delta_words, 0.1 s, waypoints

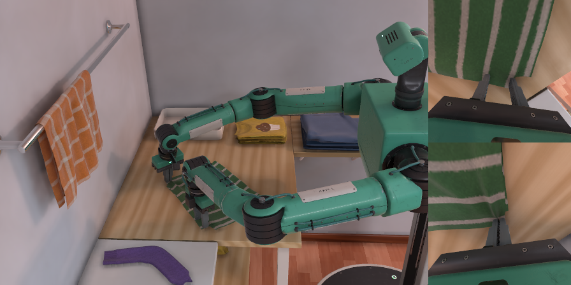R -233 1012 1441, -11 98 17, -83 0 -55, 2. L -100 1013 1193, -1 100 1, 51 1 -86, 40. Base. Camera 1807, -3 51 86, 100 6 0

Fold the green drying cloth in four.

R down 4 away 1 tipaway 0 close 1 L left 1 down 4 tipaway 0 open 1 B501500500
